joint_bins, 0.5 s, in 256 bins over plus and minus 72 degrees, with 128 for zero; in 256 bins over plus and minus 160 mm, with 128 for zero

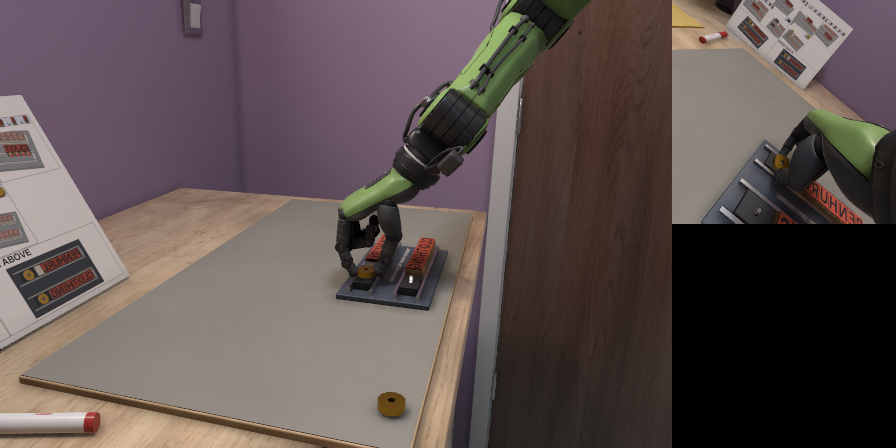R joints -42 53 114 -55 86, 281 -430 44, 0 1 -100, 72 -69 0, 8, tips 13 30 124, 17 64 125, 6 43 66, -10 41 58. Torso joints 887. Base. Camera 711 135 320, -53 -79 -29, -83 56 0

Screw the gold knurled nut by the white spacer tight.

156 105 124 68 158 0 129 121 131 126 136 131 128 129 126 128 129 127 128 128 128 128
